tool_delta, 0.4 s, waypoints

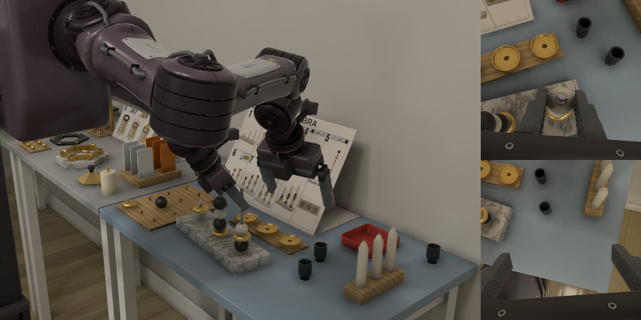R 113 439 1028, 23 90 36, 84 0 -55, 110. L 3 553 1237, 59 80 15, 25 1 -97, 29. Base. Camera 709, 0 34 94, 100 0 0

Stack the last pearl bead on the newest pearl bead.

R500500500 L478500529499500501514 B500500500
